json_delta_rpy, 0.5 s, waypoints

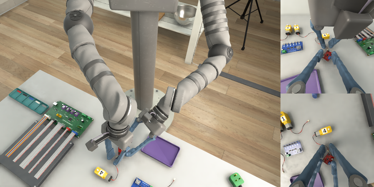R 721 -39 26, 22 -13 -97, -53 -85 0, 14. L 682 -1 28, 55 -62 -56, -75 -66 -1, 31. Camera 957 89 724, -61 -8 -79, -11 99 -1

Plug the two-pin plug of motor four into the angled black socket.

{"left": {"position": {"x": 4.5, "y": -3.6, "z": -4.8}, "grip": 0.17}}
